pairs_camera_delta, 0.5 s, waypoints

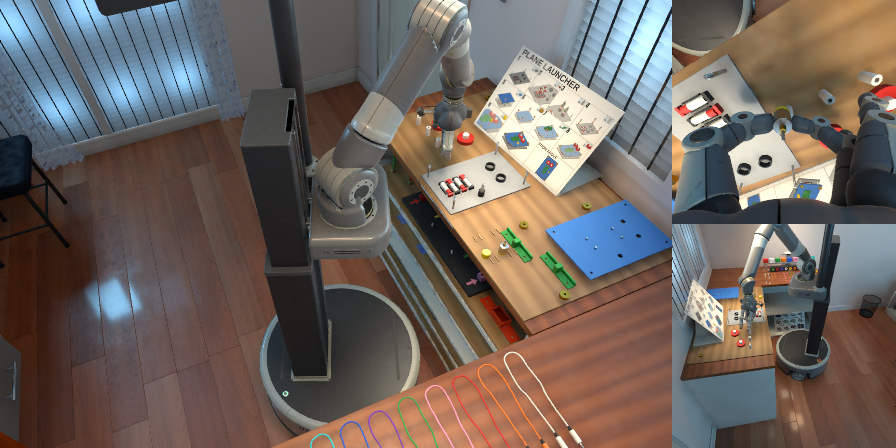R 358 -259 1624, 5 62 78, 12 -78 61, 19, tips 0 -24 158, 30 103 173, 0 18 160, -30 95 176. Base. Camera 1955, -5 -65 -76

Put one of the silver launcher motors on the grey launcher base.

position x=+116 y=+28 z=-30 rotation rx=+0.5 ry=+0.6 rz=+0.4 grip=-15 thumb thumb_x=+0 thumb_y=+5 thumb_z=-2 index index_x=+0 index_y=-3 index_z=+1 middle middle_x=+0 middle_y=-9 middle_z=-4 ring ring_x=+0 ring_y=-1 ring_z=+1
